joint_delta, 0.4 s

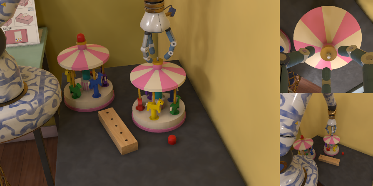R joints 11 32 23 94 -15 56 96, 548 47 243, 1 -1 -100, 18 -98 1, 49, tips 0 -32 147, 28 17 147, -28 16 147. Torso joints 572. Base. Camera 339 -945 759, 12 83 -55, 98 -18 -4

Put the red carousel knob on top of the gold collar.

R529472524458511574380497t500502500i498498500m502499500 B500500500
